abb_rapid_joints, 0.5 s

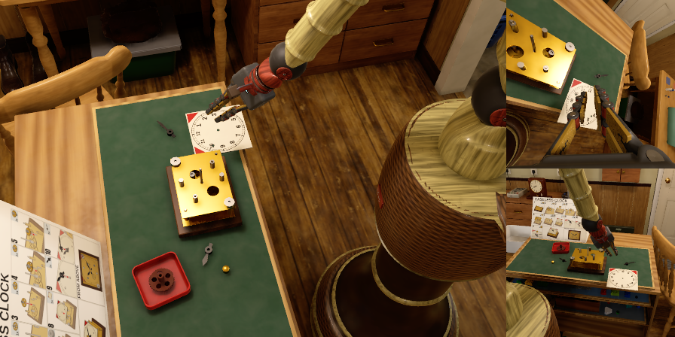R joints 17 5 49 100 -3 -11 125, 610 -175 173, 56 -16 -81, 50 -72 49, 15. Torso joints 385. Base. Camera 557 718 1220, -3 -57 -82, -100 1 3
MoveAbsJ [17.1,5.0,49.4,100.4,-2.7,-10.6,125.2], vmax, fine, tool0;
g_MoveTo 15.0;
Set_torso [385.4];
Set_base [0.0,0.0,0.0];

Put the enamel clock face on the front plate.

MoveAbsJ [26.8,3.4,63.3,104.1,-8.0,-45.3,113.5], vmax, fine, tool0;
Set_base [0.0,-0.1,0.0];
